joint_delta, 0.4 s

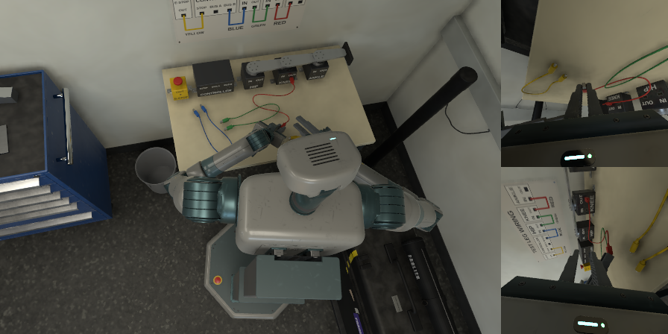R joints 7 47 -49 126 -16 -24 -19, 521 -103 134, 75 62 -23, -36 10 -93, 28. L joints 18 19 -53 119 9 -69 30, 531 -43 54, 57 -46 -68, 56 83 -8, 12. Torso joints 853. Base. Camera -160 185 1395, 35 -7 -93, 2 -100 8

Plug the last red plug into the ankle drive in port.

R500501500501501500500500 L687598439388999641182488 B500500500
